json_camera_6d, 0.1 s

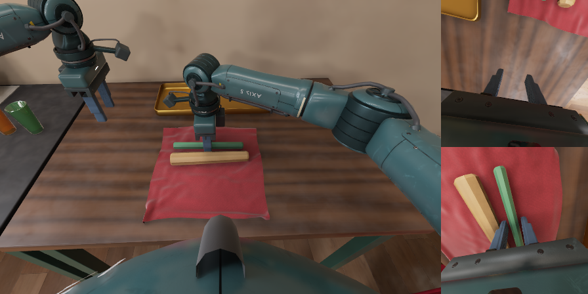R -34 -7 573, 1 67 74, -1 -74 67, 28. L -283 -92 516, -1 67 74, 3 74 -67, 46. Base. Head 0 48. Camera 436, 0 -67 -74
{"right": {"position": [-0.034, -0.007, 0.573], "rotation": [-1.000, 0.011, 0.003, -0.006, -0.741, 0.671], "gripper": 0.028}, "left": {"position": [-0.283, -0.092, 0.516], "rotation": [1.000, -0.014, 0.024, 0.027, 0.742, -0.670], "gripper": 0.046}, "base": [0.000, 0.000, 0.000], "head": [0.000, 0.837]}

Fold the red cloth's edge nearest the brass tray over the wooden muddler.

{"right": {"position": [-0.033, -0.015, 0.564], "rotation": [-1.000, 0.012, 0.002, -0.007, -0.741, 0.671], "gripper": 0.028}, "left": {"position": [-0.273, -0.093, 0.521], "rotation": [1.000, -0.014, 0.024, 0.027, 0.742, -0.670], "gripper": 0.046}, "base": [0.000, 0.000, 0.000], "head": [0.000, 0.837]}
